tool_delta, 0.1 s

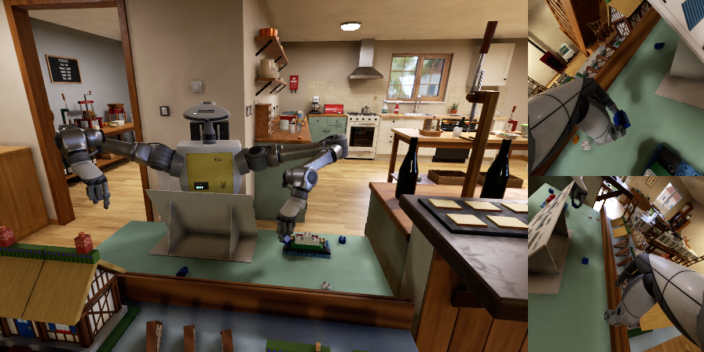R -561 374 864, 0 100 1, 80 0 -60, 35, tips 13 15 134, 16 85 135, 7 47 80, -11 44 71. L 82 519 892, 0 100 0, 58 0 82, 13, tips 15 -30 134, 17 -71 135, 7 -48 68, -11 -47 60. Base. Camera 637, 0 30 95, 100 0 0

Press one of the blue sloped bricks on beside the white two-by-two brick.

R500500500t500500500i500500500m500500500r500500500 L471555491500500473487t504459481i507542478m500500500r500501500 B500500500
